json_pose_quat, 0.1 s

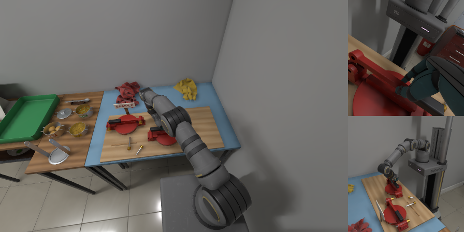R 461 144 101, 2 -34 -94, -100 -3 -1, 0, tips 14 29 104, 13 49 105, 5 34 54. Base. Camera 15 150 776, 61 -8 -79, -13 -99 0
{"arm": {"position": [0.461, 0.144, 0.101], "rotation": [0.118, 0.705, -0.687, 0.129], "gripper": 0.000, "thumb": [0.014, 0.029, 0.104], "index": [0.013, 0.049, 0.105], "middle": [0.005, 0.034, 0.054]}, "base": [0.000, 0.000, 0.000]}

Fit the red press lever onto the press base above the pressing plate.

{"arm": {"position": [0.460, 0.144, 0.093], "rotation": [0.118, 0.710, -0.682, 0.130], "thumb": [0.017, 0.054, 0.092], "index": [0.018, 0.026, 0.093]}}
